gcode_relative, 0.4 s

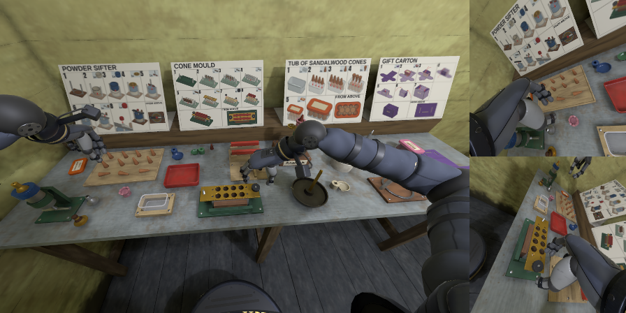R 439 -116 121, 0 1 -100, 29 96 1, 55, tips 15 12 125, 23 82 126, 7 82 125, -10 40 66, -22 39 60. L 521 378 209, 0 0 -100, -95 -33 0, 22, tips 15 -29 124, 24 -65 126, 6 -66 125, -10 -40 66, -21 -39 59. Base. Camera 131 -8 549, 71 -7 -70, -10 -100 0

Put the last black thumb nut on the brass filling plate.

T1 G91 G1 X17.2 Y-59.0 Z45.2 A-0.1 B-0.1 C-13.3 S55.5
T2 G91 G1 X0.0 Y0.0 Z0.0 A0.0 B0.0 C0.0 S22.3
